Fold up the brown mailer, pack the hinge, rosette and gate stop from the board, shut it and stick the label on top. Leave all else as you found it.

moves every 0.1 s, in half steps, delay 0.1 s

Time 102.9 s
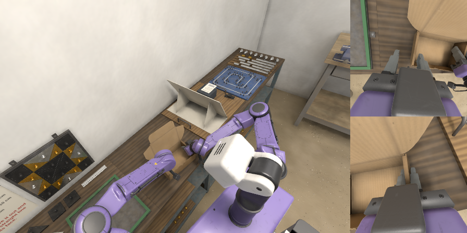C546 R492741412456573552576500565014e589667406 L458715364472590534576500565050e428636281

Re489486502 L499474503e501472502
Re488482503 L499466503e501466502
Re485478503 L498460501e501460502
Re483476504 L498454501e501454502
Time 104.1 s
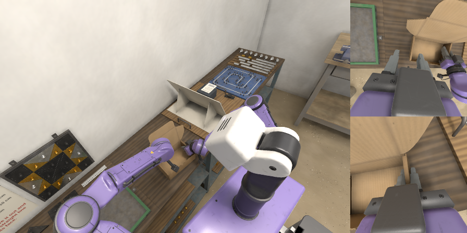C546 R492741412455573552576500565014e581655407 L458693364472590534576500565050e428613281

Re480476499 L498448501e499446503
Re482478498 L498452501e499450503
Re483482497 L498458501e499456503
Re486484497 L500464500e501462502
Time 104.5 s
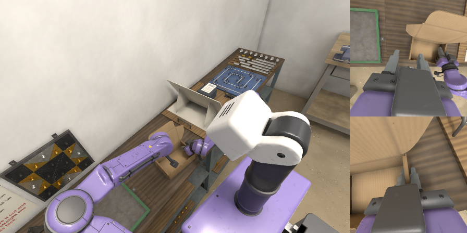C546 R492741412455573552576500565014e578651407 L458684364472590534576500565050e428605281

Re489488498 L498470501e501470502
R501506502 L498476501e503476501
R501504502 L498484501e501484502
Le501492502
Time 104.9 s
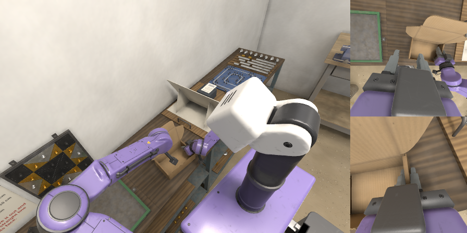C546 R492741412455573552576500565014e577649407 L458680364472590534576500565050e428601281

hold
hold
hold
E492499
E468497
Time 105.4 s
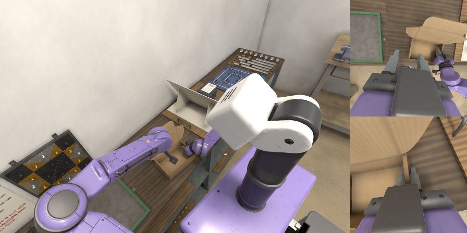C546 R492741412455573552576500565014e576648407 L458679364472590534576500565050e428600281

E434493
E401489
E379487
E375486
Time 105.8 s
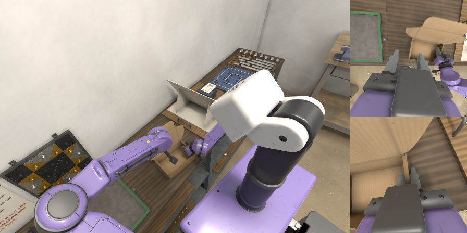C546 R492741412456573552576500565014e576648407 L458679364472590534576500565050e428600281

E390488
E422492
hold
hold
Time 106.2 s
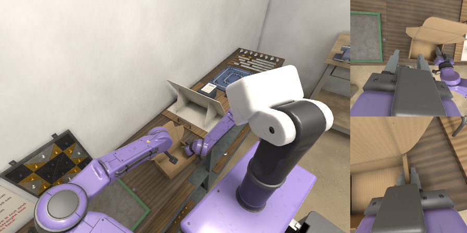C546 R492741412455573552576500565014e576648407 L458679364472590534576500565050e428600281

hold
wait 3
R501504502500500500506
R497504505500494500500
R490504508500486500500
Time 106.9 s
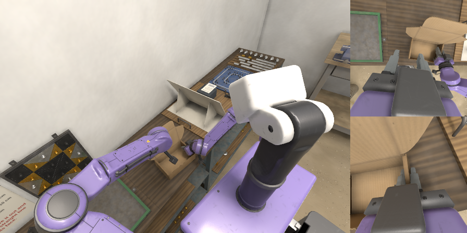C546 R492741412455573552576500565013e577648407 L458679364472590534576500565050e428600281

R481504512502474500500
R474504516502466500500 L500500502
R467504517501460502500
R465504517501458502500
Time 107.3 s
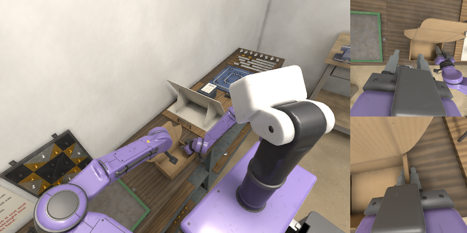C546 R489741413449573546567500574013e577646407 L458679364472590534576499565050e428600281

R464504514501458502500
R462504512501458502500
R461504509501456502500e498502500
R461504507501456502500e499510498
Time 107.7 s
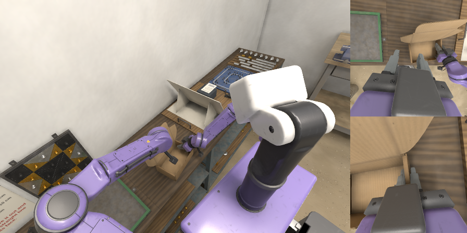C546 R483741415440573533549500587013e575643408 L458679364472590534576499565050e428600281

R462504505500456502500e496512499
R462504504501458502500e488510499
R467504503500464502500e486506499
R473504500501470502500
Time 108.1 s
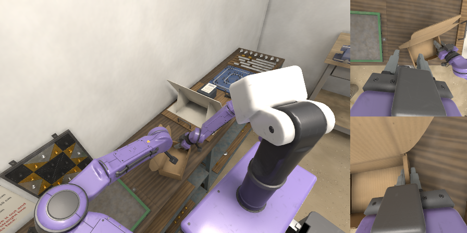C546 R477741415434573519527500596013e573643407 L458679364472590534576500565050e428600281

R482504500
hold
R496504501500496502500
hold
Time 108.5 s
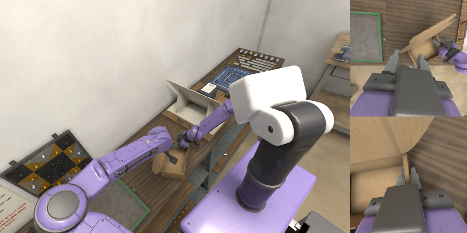C546 R474741415433573512517499598013e571642407 L458679364472590534576499565050e428600281

hold
hold
R499502504501500504509 L512478491
R501500504501500504512 L528456476
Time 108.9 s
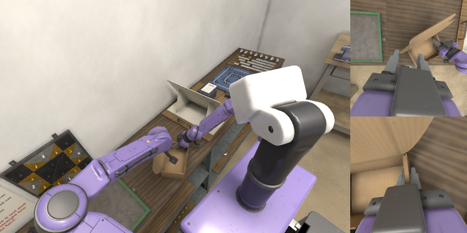C546 R474741415433573512517500599014e571642407 L458678364472590534576500565050e428600281

R503500505501502506500 L556450453e520458478
R505494503e533522499 L572460439e525456479
R516466502500502502500 L561480449e521468488
R527436500499500496500e530440503 Le514482495
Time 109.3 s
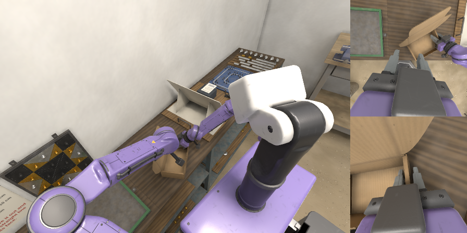C546 R475740415432572512517500598025e574644407 L467671356472590534576499565050e432593277

R536410502497500487500e516394500 L515498487498498500500
R539406499496500481515e492360490
R541416501494500474500e443332470
R543430508493500468517
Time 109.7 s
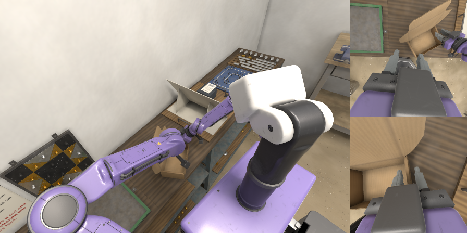C546 R481727415438577511517500599040e575625407 L469671355472590533576500565050e433592277

R547432519493500461500
R551424528495502460500
R549402526498504467500
R544382512
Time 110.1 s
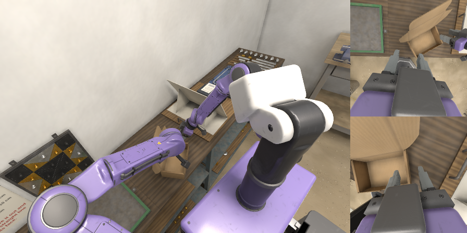C546 R488716417454589507516501599050e549596388 L469671355472590533576500565050e433592277

R543370493
R541368481e503408380
R538368476e519418383
R535368473e527428383
